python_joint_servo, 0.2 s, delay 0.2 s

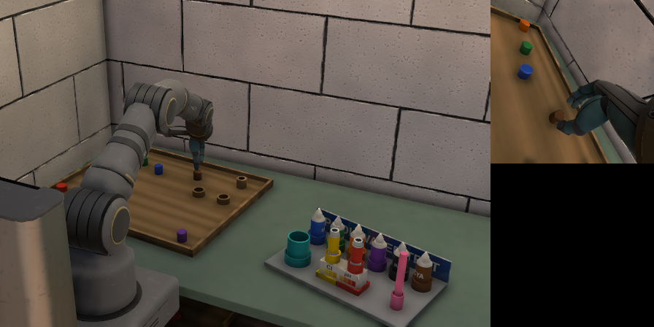R joints -5 55 6 63 9 27 -21, 672 126 918, 0 0 -100, 93 36 0, 36, tips 13 16 104, 20 64 106, 5 63 105. Torso joints 577. Base. Camera -744 -634 1692, 82 36 -44, 41 -91 2
arm.servo_j([-0.083, 0.960, 0.105, 1.099, 0.158, 0.463, -0.375])
arm.gripper.move(0.036)
arm.move_thumb(0.013, 0.016, 0.104)
arm.move_index(0.020, 0.064, 0.106)
arm.move_middle(0.005, 0.063, 0.105)
torso.move(0.577)
base.move(0.000, 0.000, 0.000)

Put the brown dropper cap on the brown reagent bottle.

arm.servo_j([-0.072, 1.020, 0.123, 1.093, 0.158, 0.413, -0.402])
arm.gripper.move(0.025)
arm.move_thumb(0.013, 0.022, 0.104)
arm.move_index(0.020, 0.060, 0.105)
arm.move_middle(0.005, 0.061, 0.105)
